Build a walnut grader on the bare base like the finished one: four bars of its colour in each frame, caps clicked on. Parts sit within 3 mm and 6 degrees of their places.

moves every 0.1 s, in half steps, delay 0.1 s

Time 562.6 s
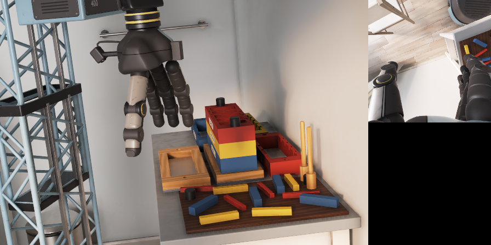C514 R480566493500600500533500594152t500408676i530590678m500590678r470590678e444408558

hold
B495500500
B482500500
B465500500
B452500501
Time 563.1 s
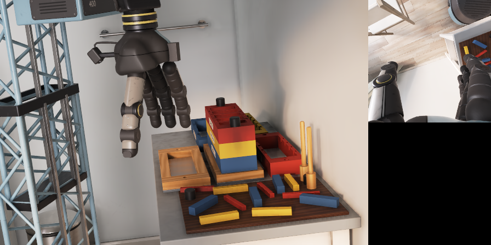C514 R474567495500600500533500594152t500408676i530590678m500590678r470590678e438408560

B445500501
B446500501
B455500501
B470500501
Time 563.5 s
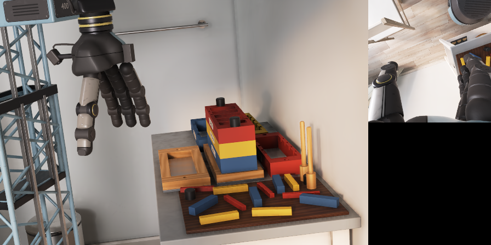C514 R454566502500600500533500595152t500408676i530590678m500590678r470590678e418408567

hold
hold
hold
R500500500
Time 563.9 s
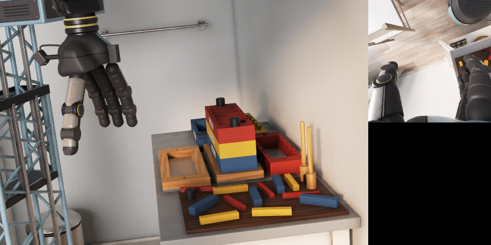C514 R452567503500600500532500595152t500408676i530590678m500590678r470590678e415408568

hold
hold
hold
R500500500i500501500r500501500
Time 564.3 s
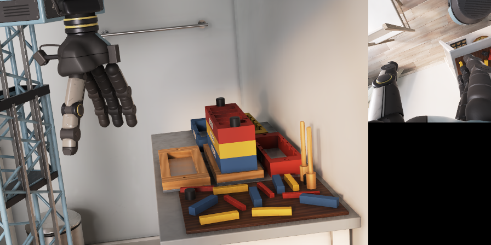C514 R452566503500600500533500595152t500408676i530590678m500590678r470590678e415408568

Ri500508497r500508497
Ri500517491r500517491
Ri500528483r500528483
hold
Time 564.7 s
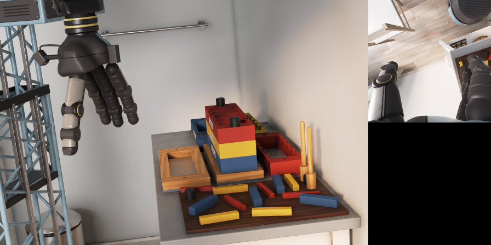C514 R452566503500600500533500595152t500408676i530608670m500590678r470608670e415408568

Ri500516489r500516489
Ri500508493r500508493
hold
hold
R505506511500508500500t500503500m500498500
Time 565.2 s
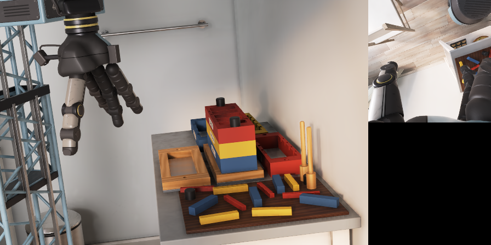C514 R452566503500600500533500595152t500407676i530622660m500590678r470622660e415408568

R512514521500516500500t500506500m500494500
R526528539502530499500t500509500m500492500
R535538549502540499500t500510500m500491500
R540544558502548499500t500510499m500490499
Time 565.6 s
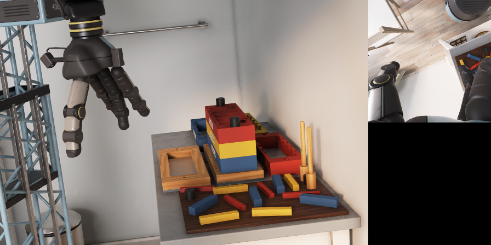C514 R455570508501600500546499589144t500415676i530621660m500582679r470621660e421409569

R542546562502550499500t500508499m500490499
R541546565502552499500t500507500m500490500
R541546565502550499500t500506500m500490500
R542546562500550500500t500507500m500489500
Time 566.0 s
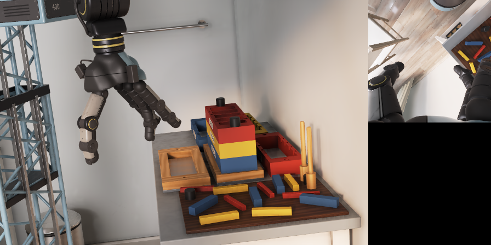C514 R463579521502600501574498567121t500425676i530621660m500569678r470621660e433412573

R542546562499550498500t500507500m500489500
R542546564501550497500t500508500m500489500
R542544562501550497500t500508500m500489500
R542546562501550497500t500508500m500489500
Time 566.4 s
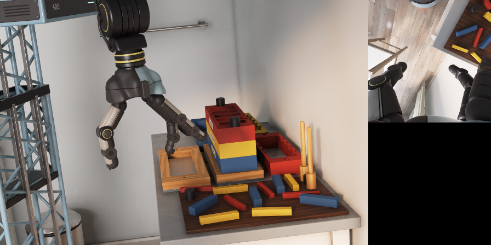C514 R471589533503600501593497537099t500433676i530621660m500556678r470621660e445416577

R542546564501550497500t500509499m500488500
R541546565502550499500t500509499m500488500
R540544563499550498500t500509500m500488500
R542546562499550498500t500509500m500489500
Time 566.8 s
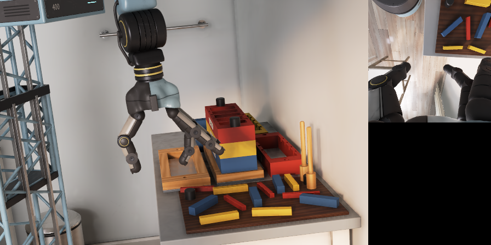C514 R479598546504600500600496502075t500443676i530621660m500542678r470621660e456421581

R542546564499550498500t500510500m500489500
R542546562501550497500t500511500m500489500
R541546565499550498500t500512500m500495500
R542546562499550498500t500512500m500495500
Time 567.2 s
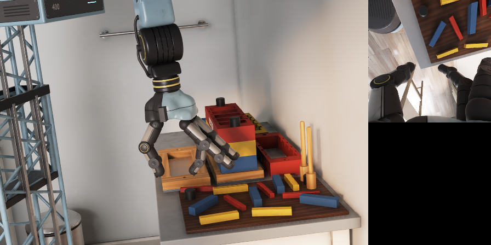C514 R487607558505600498594494467051t500454676i530621660m500528678r470621660e467428587

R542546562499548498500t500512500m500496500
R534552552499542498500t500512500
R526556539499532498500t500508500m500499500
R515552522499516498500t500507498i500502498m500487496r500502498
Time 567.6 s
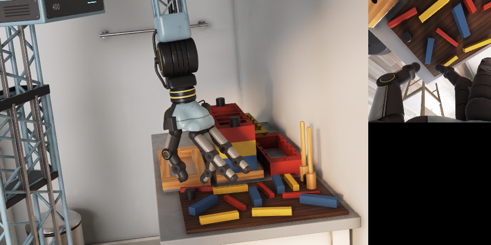C514 R495617570505600496579493439033t500468676i530621660m500524678r470621660e476437592

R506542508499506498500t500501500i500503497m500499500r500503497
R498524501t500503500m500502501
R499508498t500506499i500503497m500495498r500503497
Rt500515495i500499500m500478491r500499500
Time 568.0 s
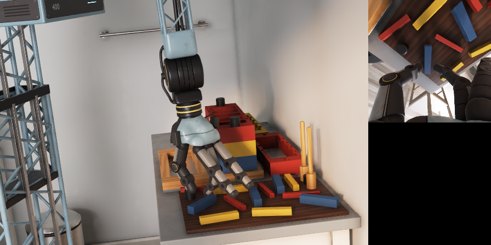C514 R496624571505600495576493436026t500472675i530621661m500522678r470621661e477442591

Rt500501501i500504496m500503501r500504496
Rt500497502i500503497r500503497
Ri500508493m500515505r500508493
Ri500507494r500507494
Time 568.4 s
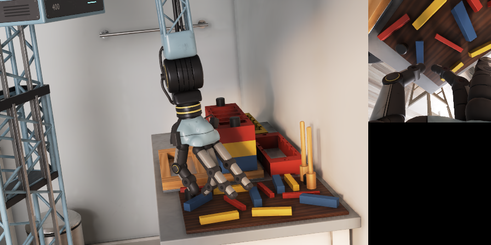C514 R496624571506600495576493436021t500476675i530618663m500520677r470618663e477442590

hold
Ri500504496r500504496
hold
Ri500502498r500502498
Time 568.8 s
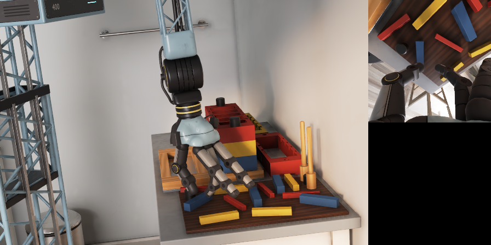C514 R496624571506600495576493436026t500474676i530623659m500524678r470623659e477442590

R496502506
R490506516500498500500
R484514526i500504496r500504496
R483522528500498500500
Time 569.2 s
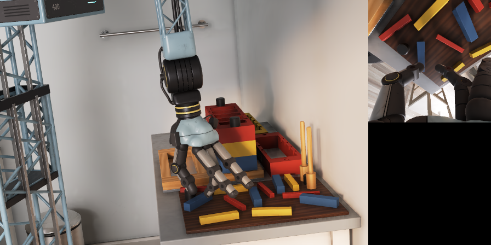C514 R495625573506600495577493436026t500474676i530622659m500524678r470622659e476442589

R485528525500498500500
R493530512i500504496
R497524504i500503497r500503497
R500514500
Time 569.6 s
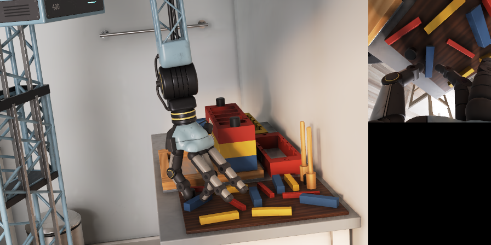C514 R492631577506600495577493437026t500474676i530622660m500524678r470622660e475447586

Rr500504496
hold
Rt500504500m500496500r500503497
Rt500505500m500495500
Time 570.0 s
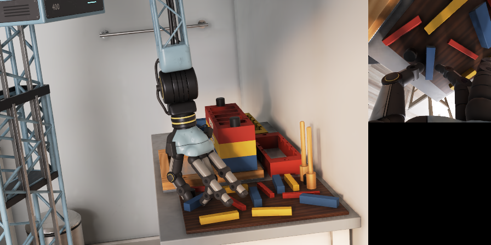C514 R492632577506600495577493437025t500475676i530621660m500523678r470621660e475448586

Rt500505500m500495500
Rt500505500m500495500
Rt500502500m500495500
Rt500502499i500502498m500496498r500503497
Ri500501499m500497498r500501499
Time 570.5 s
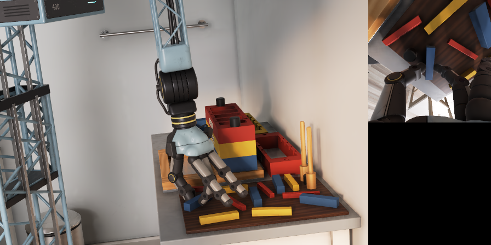C514 R492632577506600495577493437016t500479676i530621661m500518679r470620661e475448586

Ri500499500
Rr500501499
hold
Ri500503497r500501499
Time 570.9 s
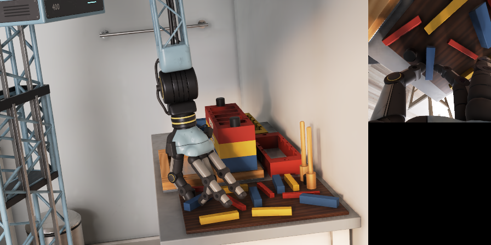C514 R492632577506600495577493437016t500479676i530614666m500519678r470617664e475448586

hold
R500496500
R500492500
R500478500
R500460500
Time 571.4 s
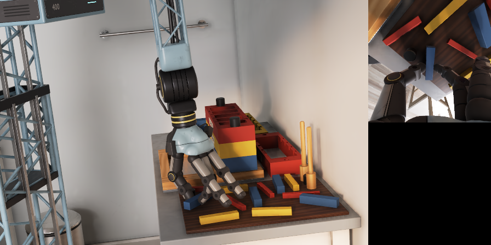C514 R492630577506600495577493437016t500479676i530614666m500519678r470616665e474446586

R499426503
R499398507500498500500
R497376517500494500500
R494370529501488502500
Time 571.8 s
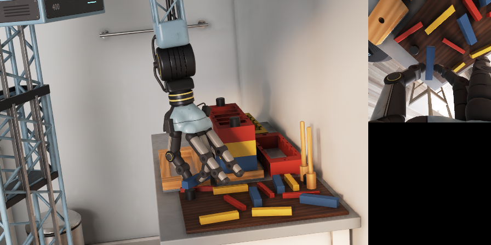C514 R492612579506600495578492438016t500479676i530614666m500519678r470616665e472428592

R492374553501480502500
R489386577500472500500
R483412602500462500500
R480440619500456500500
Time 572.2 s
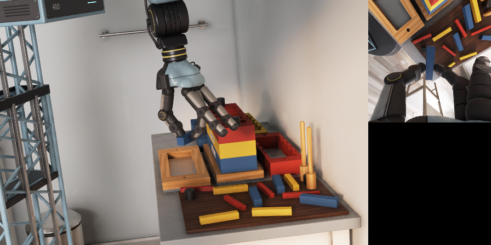C514 R490589592508600496588491454016t500479676i530614666m500519678r470616665e467406605

R481468634500450500500e497462539
R485486641500448500500e507482532
R486492640500446500500e518492536
R491494640502446499500
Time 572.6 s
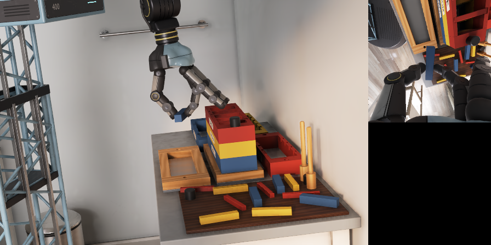C514 R486584619509600498599491487016t500479676i530614666m500519678r470616665e468401613

R496492642502446499500
R499494643502448499500
R502492641502448499500
R504492640502448499500
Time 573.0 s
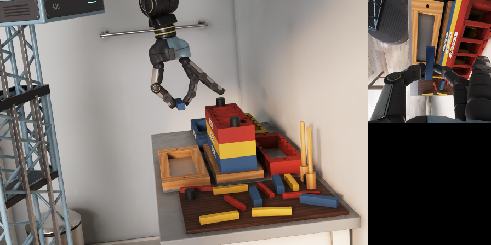C514 R486583648510599502597490524016t500479676i530614666m500519678r470616665e476400628

R507492637502448499500e535496603
R510494633501448497500e529496604
R512494630501450497500e522496605
R513492627502450499500e516494610
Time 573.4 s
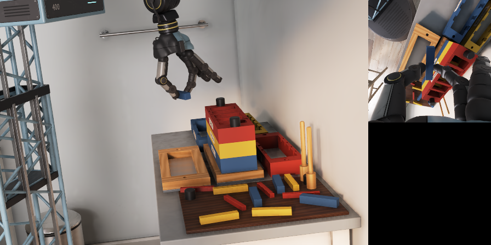C514 R487582675510599506582489557016t500479676i530614666m500519678r470616665e482399650

R518492627502452499500
R521492625502452499500
R523492625502452499500
R526492621502452499500
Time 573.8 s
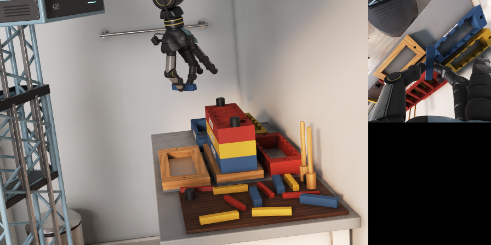C514 R491580700508599509558488580016t500479676i530614666m500519678r470616665e482397675

R528492620504454498500
R531494623504452498500
R537496625502452499500
R540510627502450499500
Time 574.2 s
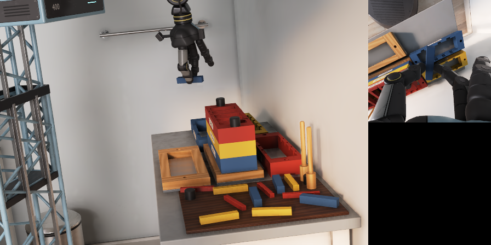C514 R497579725504599513528486595016t500479676i530614666m500519678r470616665e478397697

R541530625502452499500
R537564607502458499500
R531594587502466499500
R521618561504476498500
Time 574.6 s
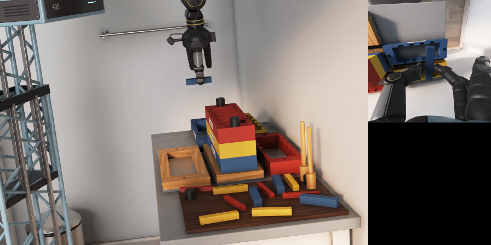C514 R504590747500599514499486599016t500479676i530614666m500519678r470616665e482410714

R515628539504484498500
R508628516502492499500
R504616507
R499588503502500499500
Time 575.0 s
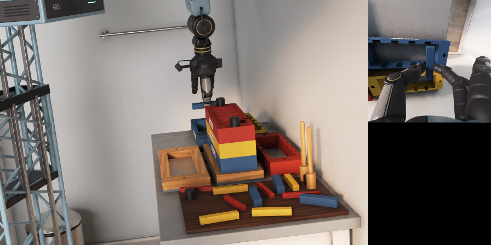C514 R506615753498599514491486599016t500479676i530614666m500519678r470616665e492434720

R499556498
R500524496
hold
R500500500
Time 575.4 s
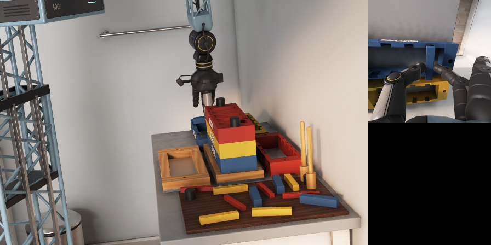C514 R506622753499599515491485598016t500479676i530614666m500519678r470616665e494441719

hold
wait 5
R500502500499500503500
R498506501500500504500
R499506498
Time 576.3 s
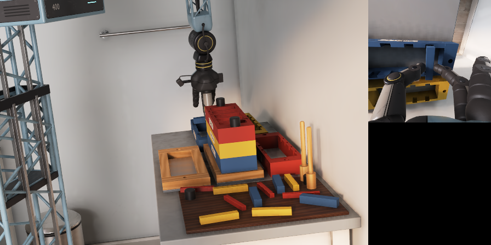C514 R506623753498599515491485598016t500479676i530614666m500519678r470616665e495442719

hold
R498500496496500500500
R498502501491500500500
R498502505486500498500e457496581
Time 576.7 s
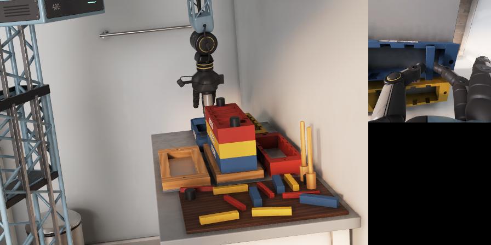C514 R506624753497599514491486599016t500479676i530614666m500519678r470616665e493442722

R499502507485500496500
R498500505490500498500
R501502502
R503508496
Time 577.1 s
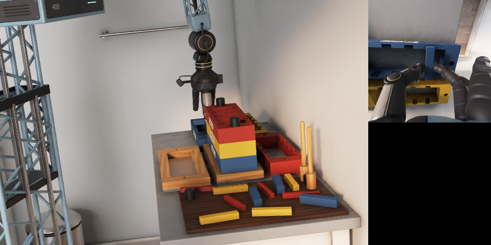C514 R505624754498600506491494599016t500479676i530614666m500519678r470616665e487442733

R501516497
R500520500
R500518500i500504497m500498500r500502498
R502510499t500501500i500502499m500499500r500501499
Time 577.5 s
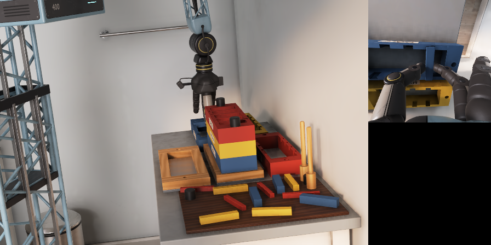C514 R506627754498600506491494599016t500479676i530614666m500519678r470616665e488445733

Rt500499500i500501500m500501500r500501499
R500500500
Rt500499500i500499501r500503498
Rt500498500m500501500
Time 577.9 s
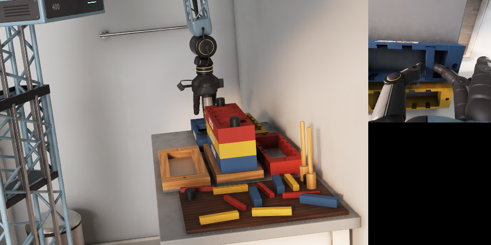C514 R506628754498600506491494599019t500478676i530614666m500520678r470612667e488446733

Rm500502500
hold
Rt500499500i500505496r500505496
Ri500508493r500507494
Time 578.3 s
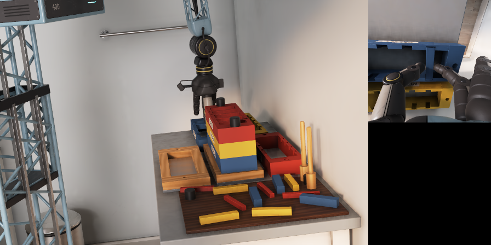C514 R506628754498600506491494599022t500476676i530615666m500522678r470616664e488446733

Ri500508493
Ri500506494r500505495
Ri500504496
Ri500503498r500505496
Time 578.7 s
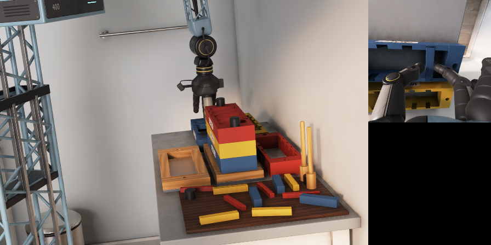C514 R506628754498600506491494599023t500476676i530623658m500522678r470619662e488446733

R499490498
R499474498
R498442496r500504496
R496410493
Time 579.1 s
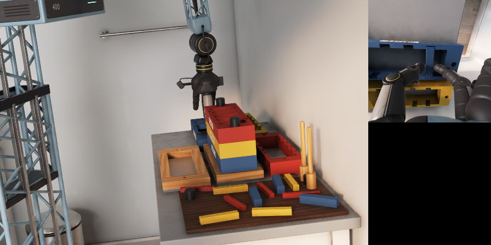C514 R506623753498600506491494599023t500476676i530625657m500522678r470622659e487441733

R491388473r500503497e467394483
R482386444498500501500r500503497e469388464
R472406411t500498500m500502500
R463436384
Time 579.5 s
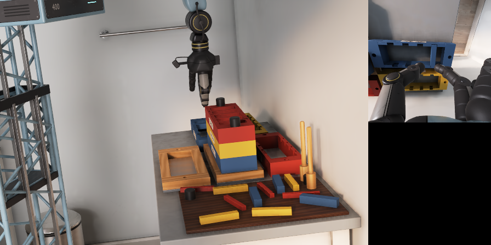C514 R503602744499600506491494599023t500476676i530625657m500522678r470621660e482420725

R457466367
R457482363r500503497
R461490361500506500500
R466492358500512500500
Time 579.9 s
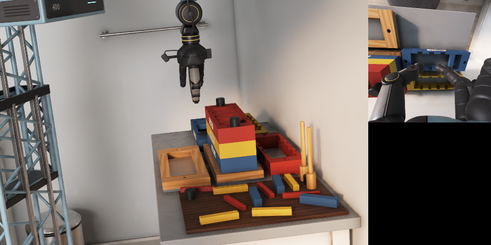C514 R495597717499600506492494600026t500474676i530625657m500524678r470620661e488412702

R473492358499518503500r500503497
R483490361499522503500
R492490361500528500500r500503497
R496490360500534500500r500503497e499490376
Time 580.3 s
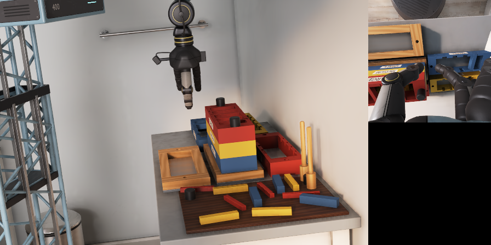C514 R491595689499600506507494600026t500474676i530625657m500524678r470618663e491410676

R500490355500540500500r500503497e491488382
R507490354498546501500e485488383
R514490355498550501500e479490379
R520490359500550500500e472492384
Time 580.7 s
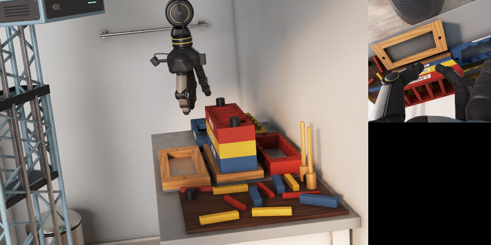C514 R493593661501600506537494593026t500474676i530625657m500524678r470616665e489408651

R523490364499548498500r500506495e466492385
R529490363499550498500
R536490360500552500500
R541490364500552500500r500505496
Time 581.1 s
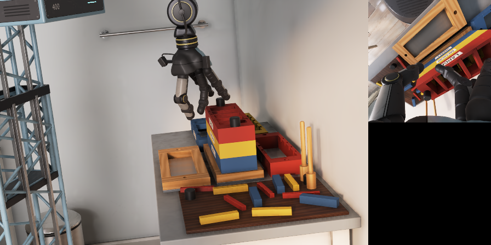C514 R499591633504600505566494575026t500474676i530625657m500524678r470618663e481407627

R547490368500552500500r500505496
R555490371499552498500r500505496
R561492370499552498500r500504496e473516435
R569496373497552499500e483524448
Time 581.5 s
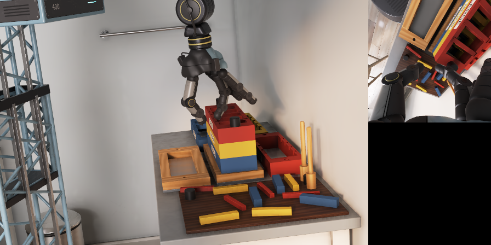C514 R509589607505600504588494547026t500474676i530625657m500524678r470623659e474409612

R573506380497550499500r500503497e497538457
R572532387499546498500e516560463
R565560397499542498500r500505496e530582465
R552596419499534498500
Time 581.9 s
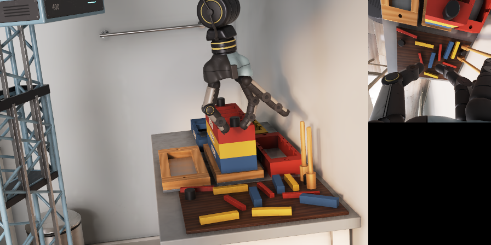C514 R523594584506600502599494515026t500474676i530625657m500524678r470623659e476420603

R536618442497524499500r500502498
R519628471497514499500
R509616487
R501588497
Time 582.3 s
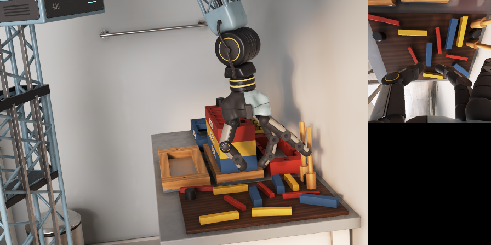C514 R529618576505600501600495503026t500474676i530625657m500524678r470625657e483443598

R500556500
R499526503499500498500
hold
hold
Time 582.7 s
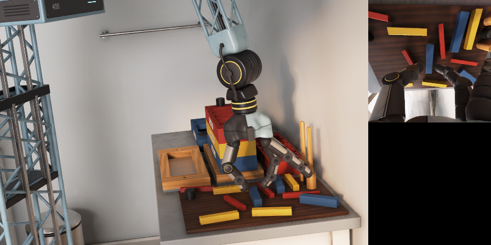C514 R529625576506600500600494503026t500474676i530625657m500524678r470625657e484450597

hold
hold
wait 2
R500512500
R501526502499498498500
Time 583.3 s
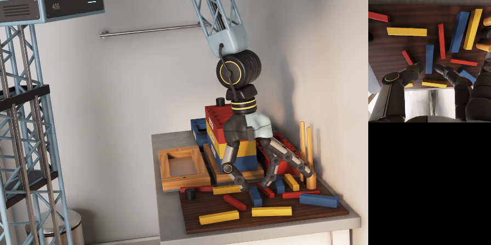C514 R529625576506600500600494503026t500474676i530625657m500524678r470625657e484450597

R500534504
R499530503
R499520503
R500508500
